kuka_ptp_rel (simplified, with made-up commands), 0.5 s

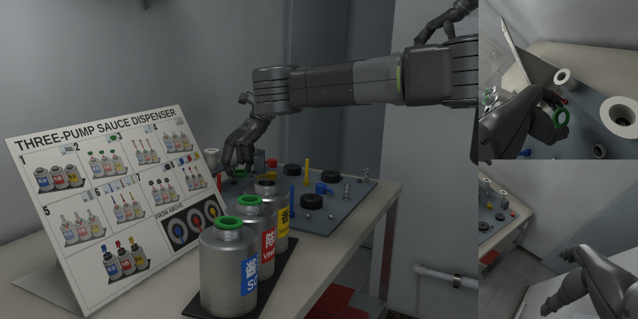R joints -55 145 54 48 138 -66 -31, 630 -317 369, 0 0 -100, 83 56 0, 96, tips 15 -12 123, 21 106 124, 4 106 125, -13 107 122, -28 104 102. L joints 80 39 -87 67 58 -110 134, 534 391 84, 0 0 -100, 32 -95 0, 38, tips 15 -19 124, 24 -72 126, 6 -72 125, -10 -42 58, -22 -41 52. Torso joints 327. Base. Camera -482 796 421, 89 -36 -27, -37 -93 0

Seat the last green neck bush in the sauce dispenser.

R: PTP_REL {A1 -0.11, A2 0.07, A3 0.03, A4 -0.19, A5 0.04, A6 -0.05, A7 -0.09}
L: PTP_REL {A1 1.93, A2 11.49, A3 -1.56, A4 22.59, A5 -4.58, A6 0.91, A7 -8.43}
L: GRIP(22.8)
